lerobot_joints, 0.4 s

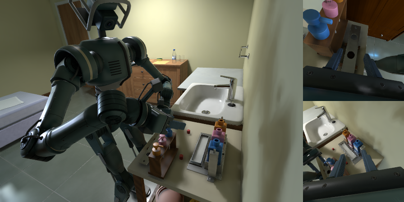R joints 26 51 -5 105 -84 75 -38, 499 -258 285, 42 73 -53, 87 -50 0, 43. L joints 30 26 -63 113 -123 58 -26, 328 -70 77, 1 -72 -69, -100 -1 -1, 56. Torso joints 446. Base. Camera 642 -641 546, -45 79 -42, 88 46 -8
{"right_j1.pos": 25.7, "right_j2.pos": 51.4, "right_j3.pos": -4.9, "right_j4.pos": 104.6, "right_j5.pos": -84.3, "right_j6.pos": 74.5, "right_j7.pos": -38.2, "right_grip.pos": 39, "left_j1.pos": 29.8, "left_j2.pos": 26.3, "left_j3.pos": -62.6, "left_j4.pos": 112.7, "left_j5.pos": -122.7, "left_j6.pos": 58.5, "left_j7.pos": -25.8, "left_grip.pos": 51, "t1.pos": 445.9, "forward.pos": 0.0, "left.pos": 0.0, "turn_left.pos": 0.0}

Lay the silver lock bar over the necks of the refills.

{"right_j1.pos": 25.7, "right_j2.pos": 51.4, "right_j3.pos": -4.9, "right_j4.pos": 104.6, "right_j5.pos": -84.3, "right_j6.pos": 74.5, "right_j7.pos": -38.2, "right_grip.pos": 39, "left_j1.pos": 29.7, "left_j2.pos": 25.4, "left_j3.pos": -63.4, "left_j4.pos": 110.1, "left_j5.pos": -122.6, "left_j6.pos": 57.6, "left_j7.pos": -27.6, "left_grip.pos": 51, "t1.pos": 446.0, "forward.pos": -0.1, "left.pos": 0.1, "turn_left.pos": 0.0}
